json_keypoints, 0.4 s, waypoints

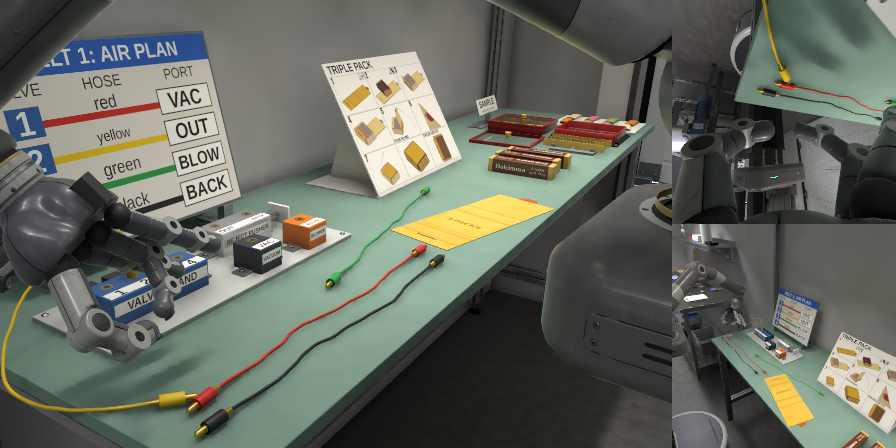R 491 255 98, -51 -41 -75, 52 -85 11, 22, tips 0 -24 158, 30 125 157, 0 22 160, -30 123 159. Camera 14 598 406, 58 -75 -34, -79 -61 1
{"arm": {"points": [553.0, 304.5, 188.0, 480.3, 272.6, 95.6, 502.2, 237.0, 100.3], "thumb": [0.0, -23.9, 158.0], "index": [30.3, 124.8, 156.8], "middle": [0.0, 21.5, 159.6], "ring": [-30.3, 122.7, 158.8]}}

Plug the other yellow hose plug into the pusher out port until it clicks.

{"arm": {"points": [547.0, 309.4, 123.0, 481.1, 265.7, 30.3, 508.1, 234.5, 35.2], "thumb": [0.0, -23.8, 158.0], "index": [30.3, 124.8, 156.7], "middle": [0.0, 21.3, 159.6], "ring": [-30.3, 124.8, 156.8]}}
